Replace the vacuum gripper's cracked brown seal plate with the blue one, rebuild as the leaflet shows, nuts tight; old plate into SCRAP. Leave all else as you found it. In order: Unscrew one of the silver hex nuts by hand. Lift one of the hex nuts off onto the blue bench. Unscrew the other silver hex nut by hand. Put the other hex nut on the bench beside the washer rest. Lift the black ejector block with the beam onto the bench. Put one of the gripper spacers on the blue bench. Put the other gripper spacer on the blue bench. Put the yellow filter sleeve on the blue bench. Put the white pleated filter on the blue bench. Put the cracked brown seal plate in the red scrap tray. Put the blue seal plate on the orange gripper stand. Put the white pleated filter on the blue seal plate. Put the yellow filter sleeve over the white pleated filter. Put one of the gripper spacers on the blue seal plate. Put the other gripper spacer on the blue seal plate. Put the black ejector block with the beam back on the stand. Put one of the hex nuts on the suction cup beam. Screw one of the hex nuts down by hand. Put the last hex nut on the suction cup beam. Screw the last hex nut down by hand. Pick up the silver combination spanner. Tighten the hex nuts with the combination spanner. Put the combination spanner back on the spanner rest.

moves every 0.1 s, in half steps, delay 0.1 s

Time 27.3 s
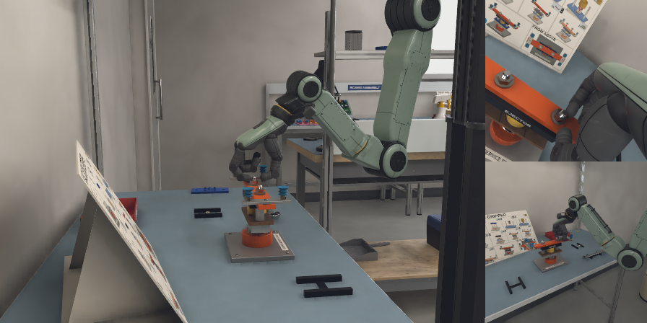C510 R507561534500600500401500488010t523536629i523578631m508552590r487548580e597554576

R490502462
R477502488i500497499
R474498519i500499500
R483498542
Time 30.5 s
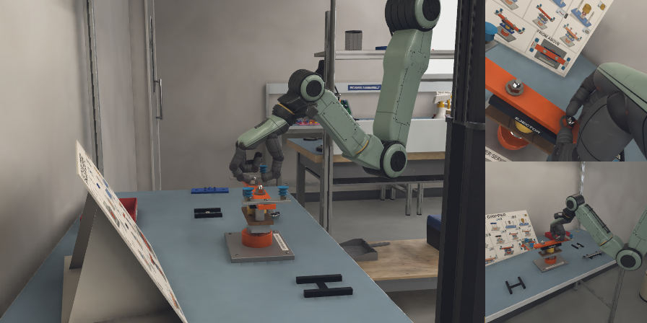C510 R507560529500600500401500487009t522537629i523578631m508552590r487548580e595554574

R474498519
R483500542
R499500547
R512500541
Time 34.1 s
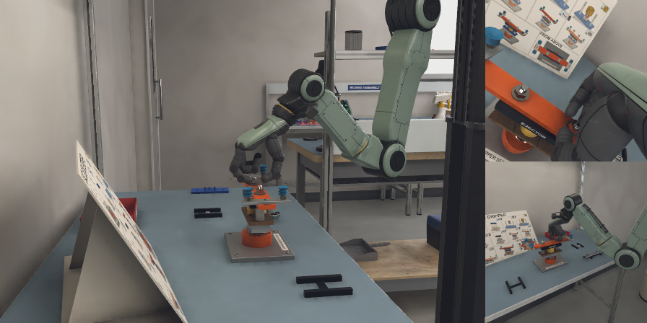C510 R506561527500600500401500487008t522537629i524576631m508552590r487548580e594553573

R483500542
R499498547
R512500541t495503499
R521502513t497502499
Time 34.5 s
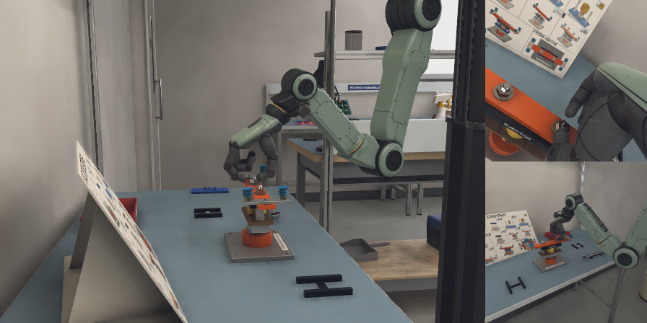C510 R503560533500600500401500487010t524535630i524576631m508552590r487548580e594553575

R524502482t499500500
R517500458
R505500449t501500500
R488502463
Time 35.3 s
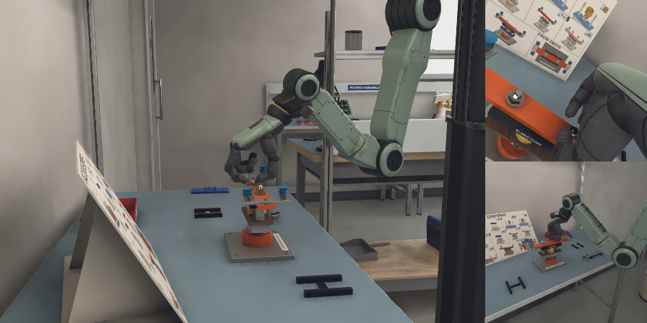C510 R503560529500600500401500487009t523536629i524576631m508552590r487548580e593553573

R511500540t496504498
R522502510t498502499
R526500481
R518500460
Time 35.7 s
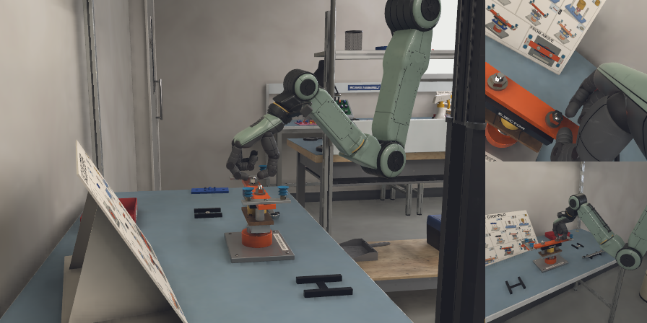C510 R505560535500600500401500487008t522537628i524576631m508552590r487548580e596554576

R503500450
R488502463
R477500488
R474498519
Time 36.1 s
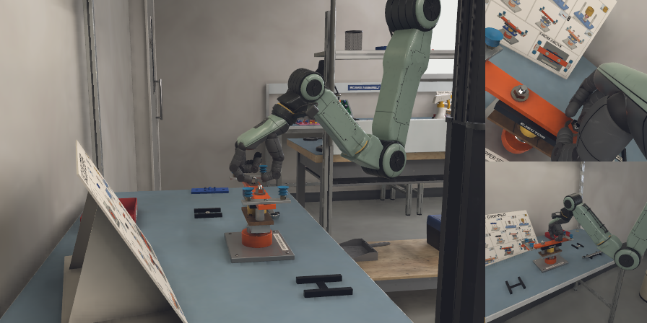C510 R506560527500600500401500487008t522537629i524576631m508552590r487548580e594553573

R483500542
R499500547
R512500541
R521500513
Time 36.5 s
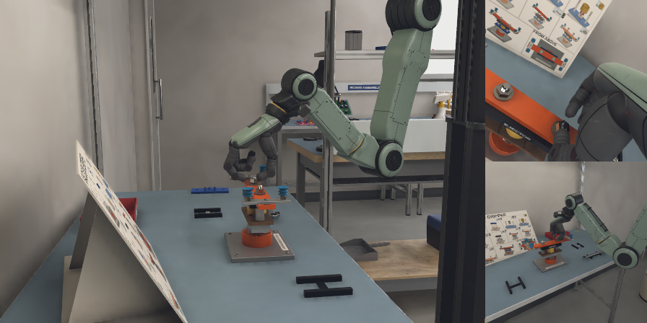C510 R503560533500600500401500487010t523535629i524576631m508552590r487548580e594553574

R524500482
R517500458
R503500450
R488504463t501500500
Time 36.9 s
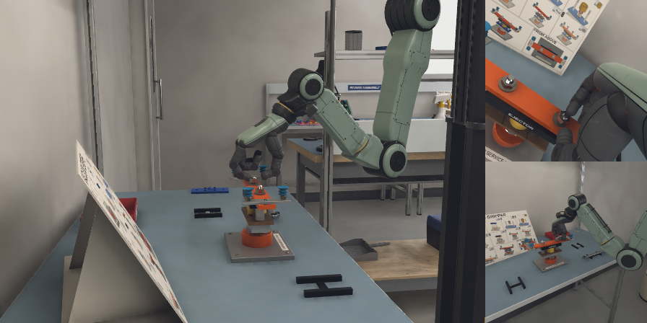C510 R507559532499600500401499488010t522536629i523579632m508552590r487548580e596554575

R477502488
R475498521
R483498542
R498498545
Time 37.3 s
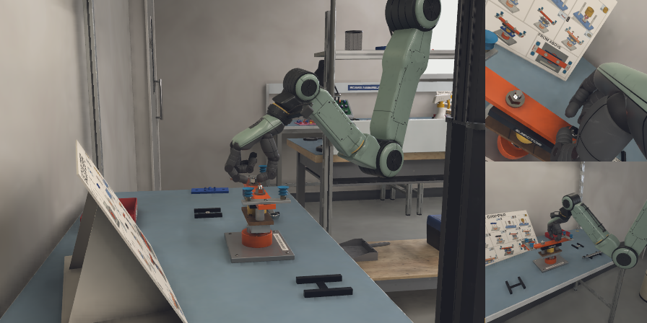C510 R503560529500600500401500487009t523536629i524576631m508552590r487548580e592553573

R512500541t495504499
R523502512t497503499
R524500482t499501500
R516500459
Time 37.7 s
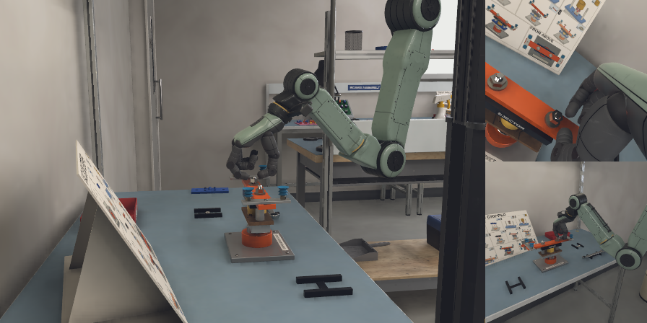C510 R505560535500600499401500487008t522537629i524576631m508552590r487548580e596554576

R503500450t501499500
R488502463
R477500488
R477498520
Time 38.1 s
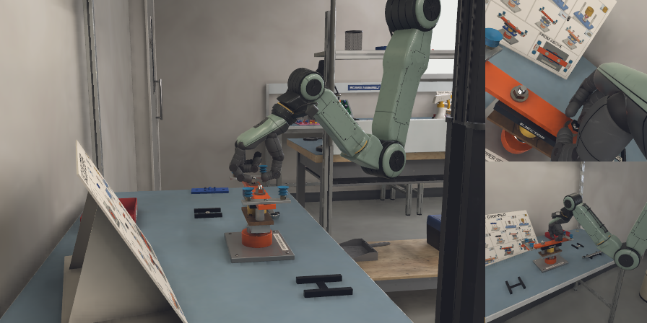C510 R506560527500600500401500487009t522536629i524576631m508552590r487548580e594553573

R483500542
R498500545
R511500540t495503499
R521502513
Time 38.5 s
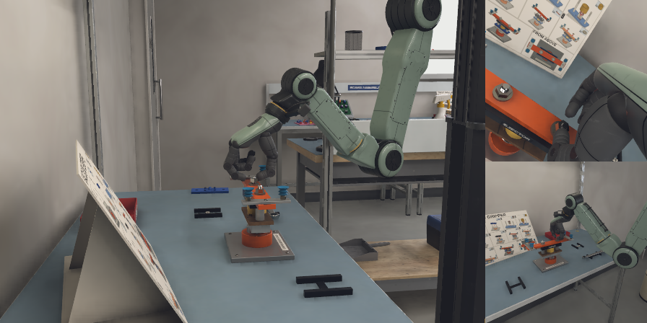C510 R503560533500600500401500487010t524535629i524576631m508552590r487548580e593553574

R525500483t500501500
R518500460
R503500450
R488502463
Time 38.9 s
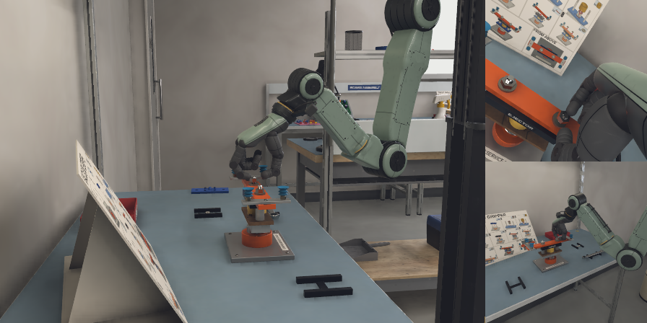C510 R507559532499600500401499488010t522537629i523580632m508552590r487548580e596554575

R476500486
R474498519
R483500542t500498500i500502500
R499500547t499497500i499503500
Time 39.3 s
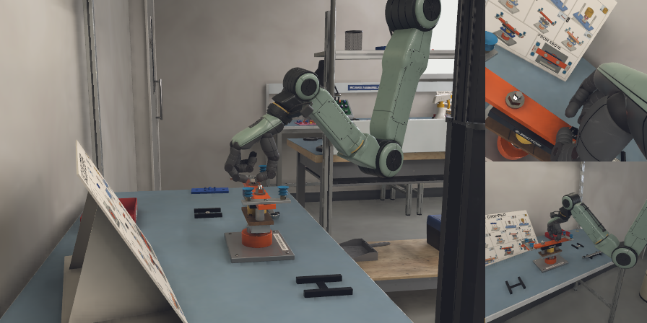C510 R503560528500600500401500487008t523536629i524576631m508552590r487548580e592553572

R512500544
R509502525t497500499
R502500508t499500500
hold
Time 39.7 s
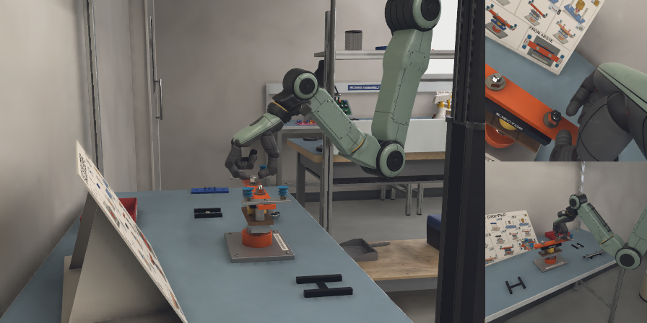C510 R504560536500600500401500487013t522534629i523579631m508552590r487548580e595554576

R501500497t501500500
hold
hold
R500500496500498500500
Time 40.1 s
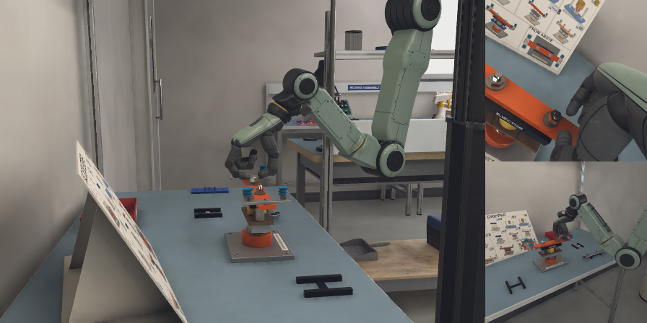C510 R504560536500600500401500487013t522534629i523579631m508552590r487548580e595554576

R502502487500496500500
R502502483500494500500
R502502483500494500500t500502500i500498500
R503502485500496500500t500505500i501495500
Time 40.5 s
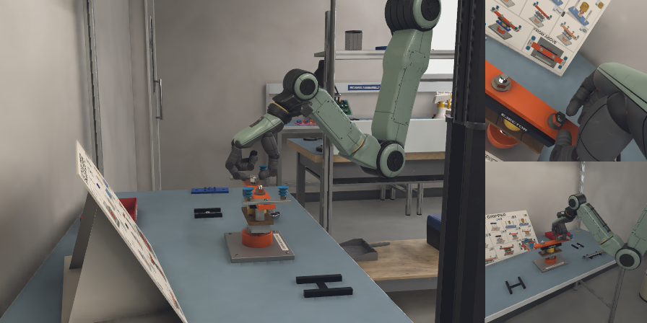C510 R505560534500600500401500484013t522534629i523579631m508552590r487548580e595554575

R502502487500496500500i501495500
R500500493i501495500
R501500497i500495500
Rt500501500i500495500
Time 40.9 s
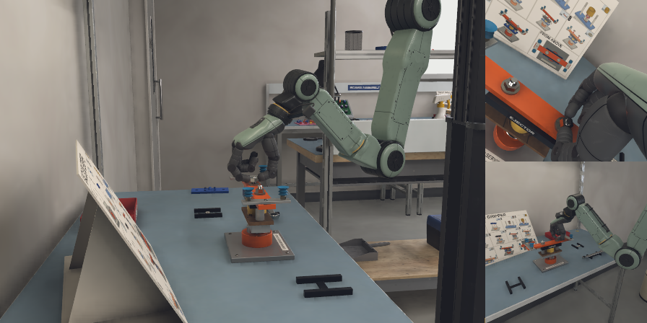C510 R505560531500600500402500482006t522538629i524574631m508552590r487548580e595554575

R500500500t500502500i500500499
Rt500503500
Rt500501499i501496498m500500499r500500499
R500500500500496500500t500503498i501493498m500500496r500500497
R500500500500478500500t501505497i502490497r500500496
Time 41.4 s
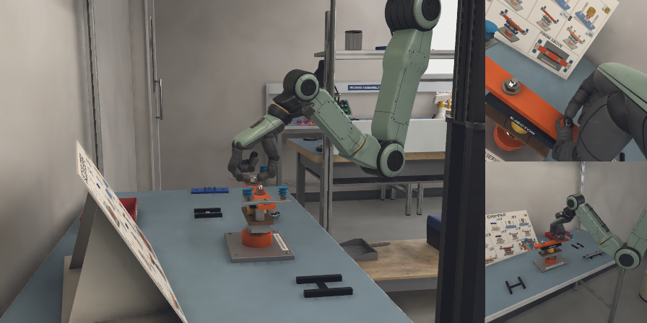C510 R505560531500600500402500482004t522540629i524573631m508552590r487548580e595554575

R500500500500460500500m500500496
R500500500500454500500t501506497m500500496r500500496
R502500499500452500500m500500496
R502500499498452501500m500500496r500500497
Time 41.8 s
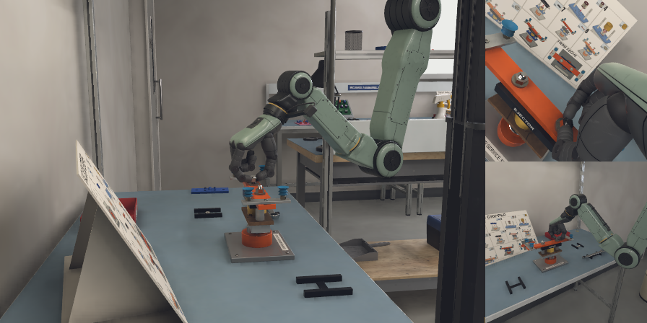C510 R505560531500600501409500458002t522540628i525571631m508552585r487548575e593554576

R499500498498450501500m500500496r500501497
R502500499500450500500
R502498499500456500500m500500496r500501497
R500492500500474500500
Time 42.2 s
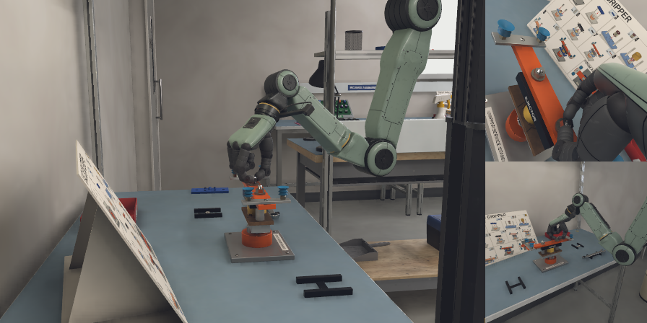C510 R505560531499600500431500428002t522540628i525570631m508553580r487549571e589553578

R500484500499490498500m500501497r500501497
R502480499
R500480500t501507498i500492496m500501499r500501498
R500488500
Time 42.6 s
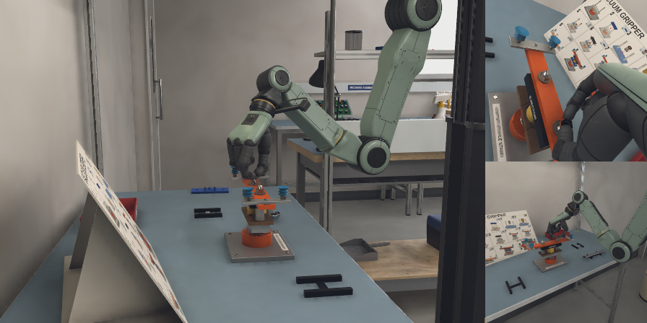C510 R505558531500600500441500419002t522540628i525569630m508553576r487550568e585551577

hold
Rt501509496i501495498r500501500
hold
R500498500
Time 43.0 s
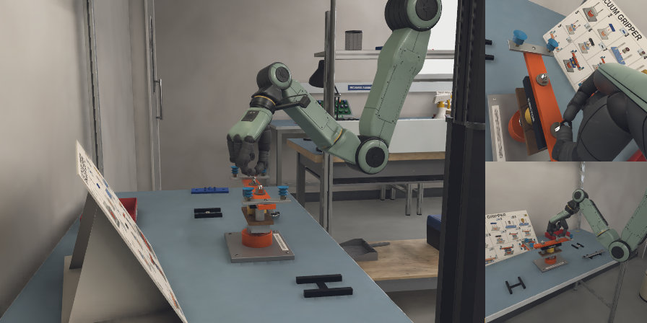C510 R505556531500600500441500420002t522539629i525568630m508554576r487551567e584551577

R500492500
R502482499500502500500
R507476496500506500500
R514476492500510500500
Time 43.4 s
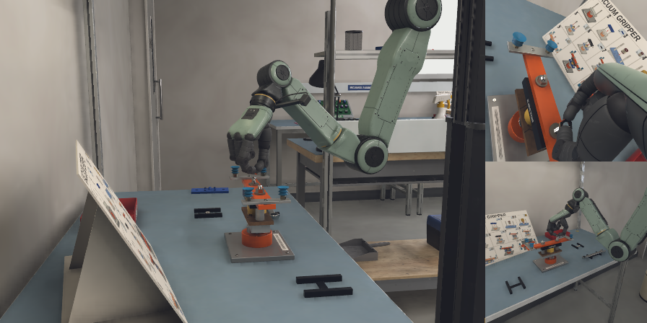C510 R505554531500600500440500420002t522540629i525568630m508554576r487552567e583551577

R529490486500516500500
R541510479500524500500
R551526476500530500500
R556536473500532500500
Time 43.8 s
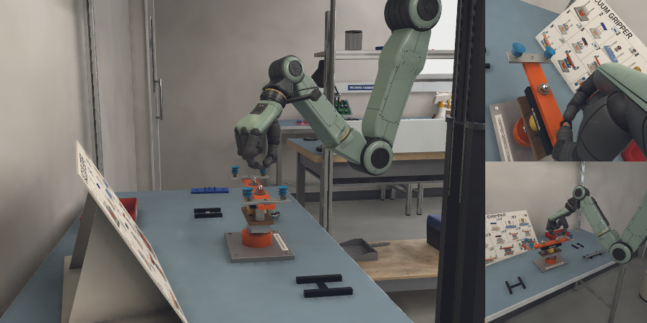C510 R510552528500600500430500428002t522540629i525568630m508554576r487552567e588552576

R557540472500534500500
R557540472500534500500
R556538473500534500500
R556540473500534500500
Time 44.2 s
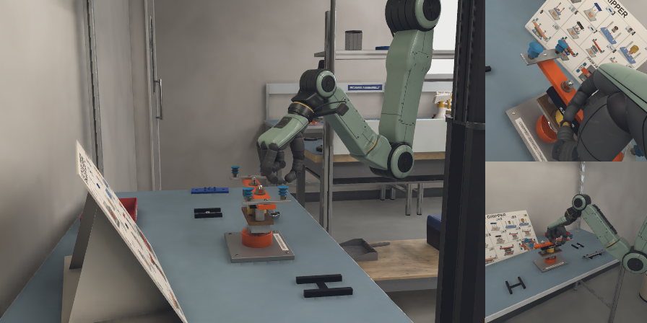C510 R523561522500600500414500448002t522540629i525568630m508554576r487552567e604555579

R557546472500534500500
R557556472500532500500
R551570473500530500500
R543582478500526500500
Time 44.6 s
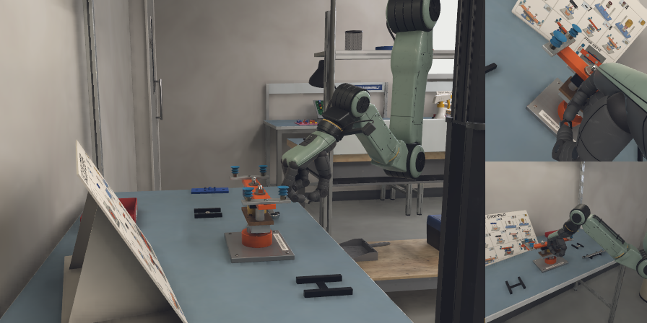C510 R536571516500600500404500472002t522540629i525568630m508554576r487552567e613556584

R529584486499516498500t502509495i501496499
R517580493499508498500
R505568497
R503552501500502500500t501506497i500497499
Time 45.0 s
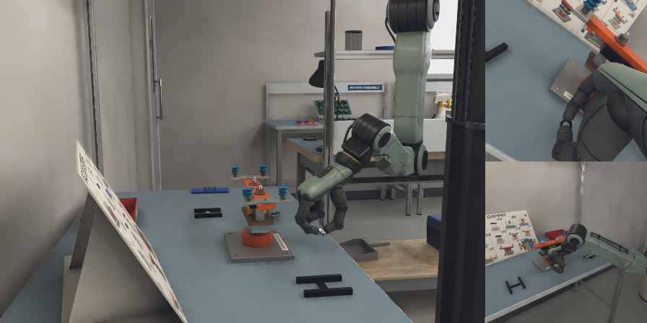C510 R542589512500600501401500486002t523540629i525568631m508554576r487552567e617556589

R500534500t500502499i500499499
R500520500t500499500i500500499
R500510500i500501500
Rt500498501
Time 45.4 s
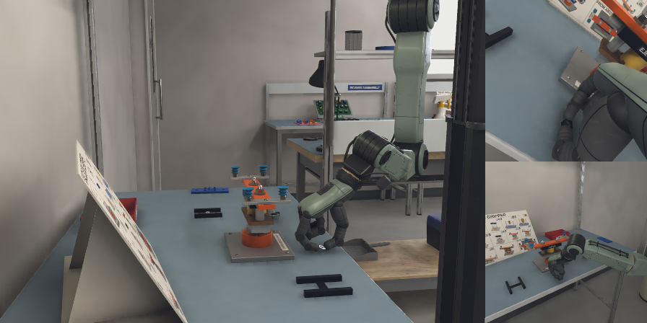C510 R542597512500600500401500487003t522540628i525569630m508554576r487552567e618556591

R500506500500500500500
Rt500497500i500502499
Rt500493502i499508500m500499504r500499503
R501502502t500491501i498512499m500499507r500499506
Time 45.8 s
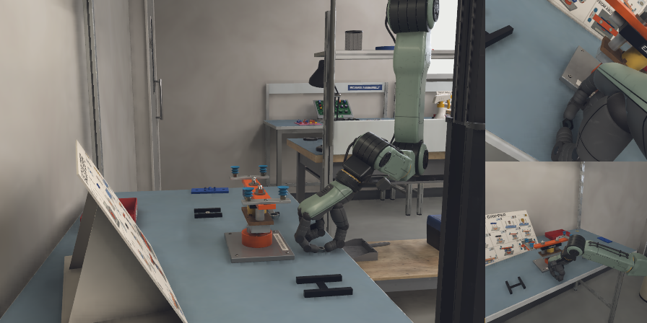C510 R542598512500600500401500487006t522537629i525571631m508554576r487552567e618556591

Rt500492501i498508500m500500507r500499506
Rt500494499i499503500m500500507r500499507
R500496500t500497499i500499500m500500507r500499506
R500486500t500503500m500500506r500498505
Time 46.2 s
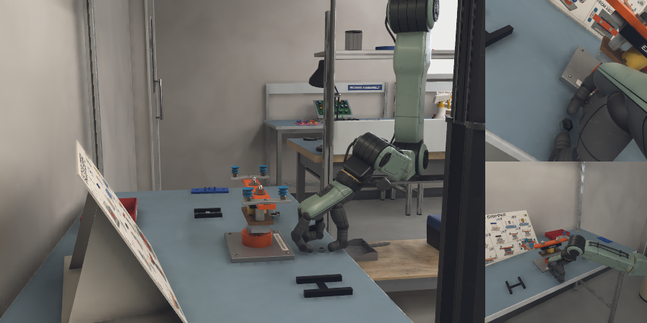C510 R542598512500600500401500487019t522529629i523581630m508553584r487550574e618556591

R500468500i500496500
R500448500t500504500m500500501
R500426500t500504500
R500408500t500504500
